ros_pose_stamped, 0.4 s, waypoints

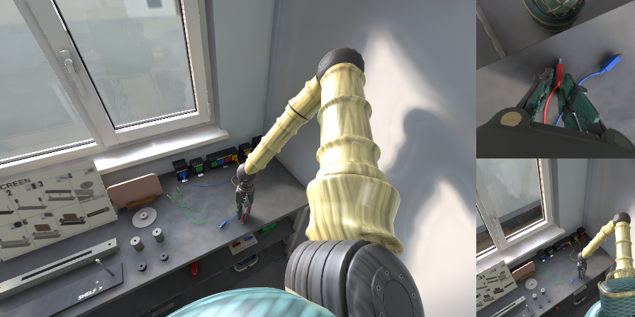R 481 -458 23, -12 19 -97, 84 55 0, 21. Camera 110 -60 844, 54 -53 -66, -70 -72 0
pose: {position: {x: 0.4808, y: -0.4576, z: 0.0233}, orientation: {x: -0.474, y: -0.873, z: -0.053, w: 0.099}}
gripper: {position: 0.0211}

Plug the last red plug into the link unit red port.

pose: {position: {x: 0.4808, y: -0.4583, z: 0.0228}, orientation: {x: -0.474, y: -0.873, z: -0.054, w: 0.099}}
gripper: {position: 0.0001}
